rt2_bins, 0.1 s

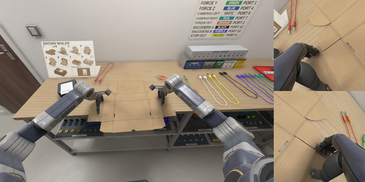R 598 -222 899, -15 -3 -99, 99 -2 -15, 51, tips 15 14 124, 21 78 125, 4 81 125, -12 81 122, -28 83 109. L 579 195 903, -15 4 -99, -99 1 15, 96, tips 15 12 123, 21 -106 124, 4 -108 125, -13 -107 122, -28 -104 102. Base. Head -5 44. Camera 113 -7 1470, 72 -6 -69, -9 -100 0

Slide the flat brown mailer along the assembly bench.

0 124 128 128 128 128 128 107 128 128 128 128 128 128 128 128 128 128 128 128 128 128 128 125 128 128 128 128 128 0 128 128 128 128 128 128 128 128 128 128 128 128 128 128 128 128 128 128 128 128
